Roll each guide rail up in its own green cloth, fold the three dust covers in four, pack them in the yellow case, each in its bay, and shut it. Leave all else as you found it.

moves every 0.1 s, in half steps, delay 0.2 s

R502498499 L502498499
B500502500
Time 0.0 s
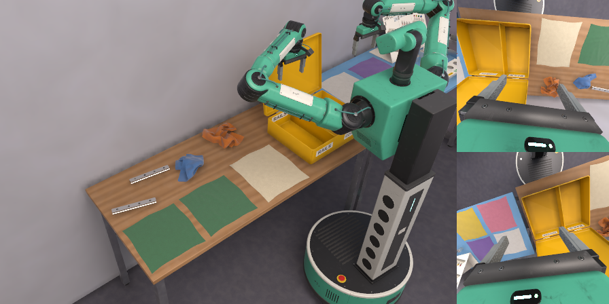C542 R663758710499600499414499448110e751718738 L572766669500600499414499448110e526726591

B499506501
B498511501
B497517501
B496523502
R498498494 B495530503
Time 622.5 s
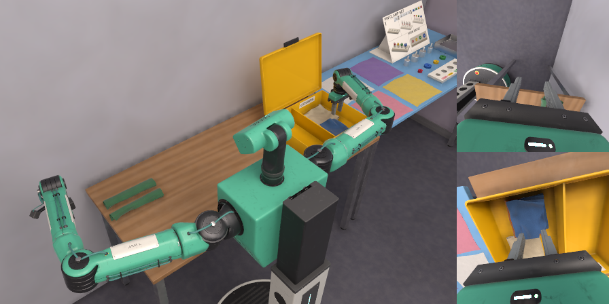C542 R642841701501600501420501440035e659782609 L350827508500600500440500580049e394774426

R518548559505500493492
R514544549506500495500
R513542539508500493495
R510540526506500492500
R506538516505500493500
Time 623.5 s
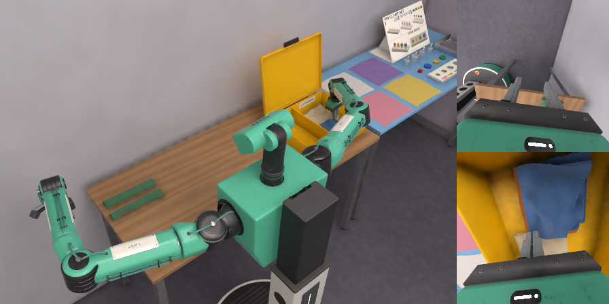C542 R646866719509599507420511441002e642788624 L350827508500600500440500580049e394774426

R491504489
R487500485
R481500482
R480498480
R481498482
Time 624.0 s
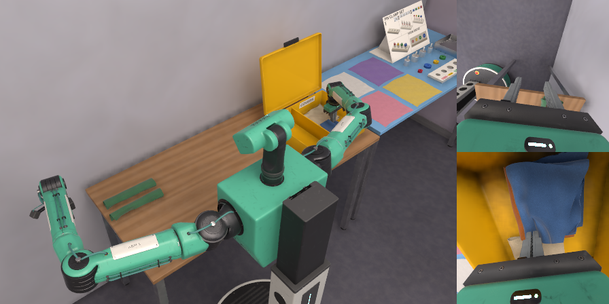C542 R643868715509599507420512441002e645788622 L350827508500600500440500580049e394774426

R483500483
R485500483
R485500483
R485500483
R485500483
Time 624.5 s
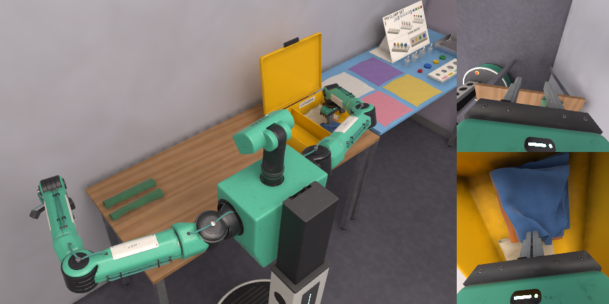C542 R638869712509599507420512441002e648787620 L350827508500600500440500580049e394774426

R485498483
R485488483
R487476485
R488464484
R490454482500500500508
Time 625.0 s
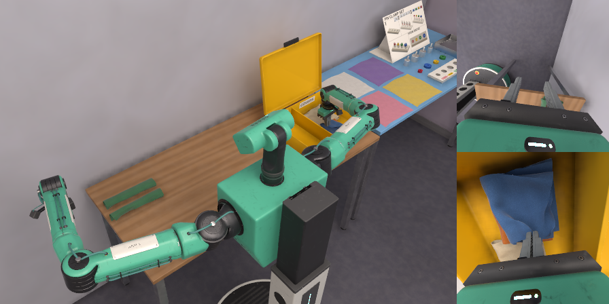C542 R634867708509599507420512441002e651786617 L350827508500600500440500580049e394774426

R491448481500498503500
R494446476497500505514
R497442473495500504500
R502438469495500504508
R505430466497500505500
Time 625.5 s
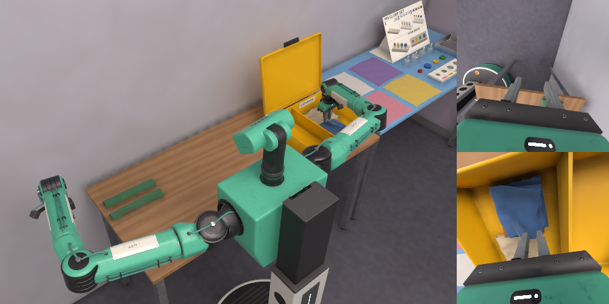C542 R632851701507600505420508440025e657783611 L350827508500600500440500580049e394774426

R506430465497500505500
R506456476
R503486492
hold
hold
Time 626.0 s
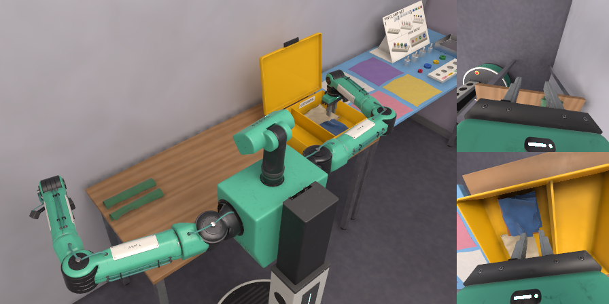C542 R633840695504600504420505440025e662782606 L350827508500600500440500580049e394774426

R500498497
hold
R500510506500500500494
R499532520498500501500
R500550530497500503490
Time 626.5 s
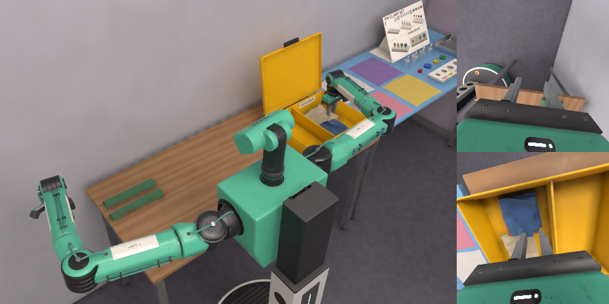C542 R633841696504600503420505440024e661782607 L350827508500600500440500580049e394774426

R499554533
R501552531498500501495
R500550530500500503500e462504536 Le501500504
R500550530500500503500
R498548531500500503500
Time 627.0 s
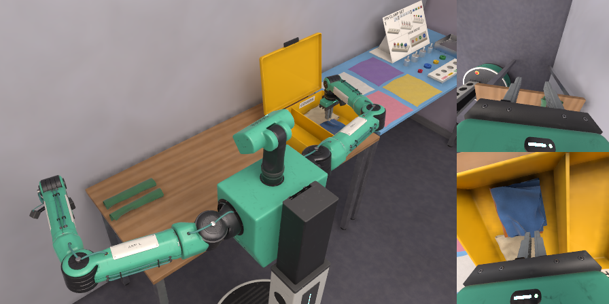C542 R633857706501600501420501440008e653784616 L350827508500600500440500580049e394774426

R499546523498500501500
R501530510
R503520500500500500503
R502518496500500500503
R500518497500500500495
